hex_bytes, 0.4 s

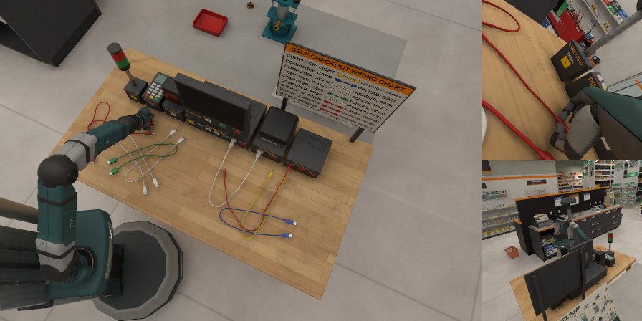R -418 1240 641, 17 98 0, 5 0 100, 0, tips 18 34 106, 19 54 108, 6 44 70. Base. Camera 2088, 0 94 35, 100 0 0

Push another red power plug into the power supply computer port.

7F6806791800800800FFF8008008008008008008018017D4800800800
